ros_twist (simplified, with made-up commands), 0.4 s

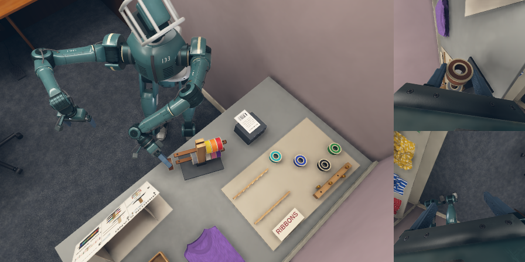R 432 -318 162, 0 0 -100, 0 -100 0, 110. L 580 103 100, 55 70 -45, -46 -20 -87, 58. Base. Camera 935 273 1274, -41 -4 -91, -6 100 -1

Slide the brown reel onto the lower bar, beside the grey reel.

right_twist: {linear: {x: 0.000, y: 0.000, z: 0.000}, angular: {x: 0.00, y: 0.00, z: 0.00}}
right_gripper: {position: 0.110}
left_twist: {linear: {x: -0.002, y: 0.007, z: -0.001}, angular: {x: 0.00, y: -0.01, z: -0.01}}
left_gripper: {position: 0.051}
cmd_vel: {linear: {x: 0.000, y: 0.000}, angular: {z: 0.000}}
